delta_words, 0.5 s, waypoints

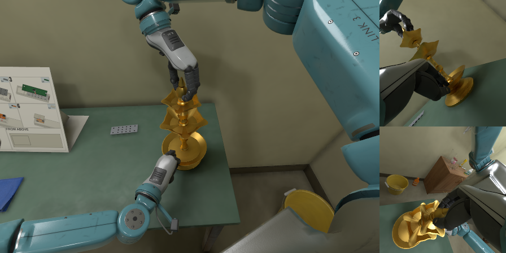R -17 276 362, 0 100 0, 66 0 -75, 27, tips 15 25 125, 21 68 125, 4 67 126. L -44 510 292, 22 74 64, -24 67 -70, 0, tips 16 -37 123, 21 -50 125, 4 -51 124. Base. Head -28 49. Camera 572, 0 75 66, 100 0 0

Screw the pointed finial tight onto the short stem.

R right 1 up 1 away 2 ccw 22 close 18t500511497i500490498m500492498 L left 1 down 2 tipaway 0t503476490i498520490m501508495 B500500500
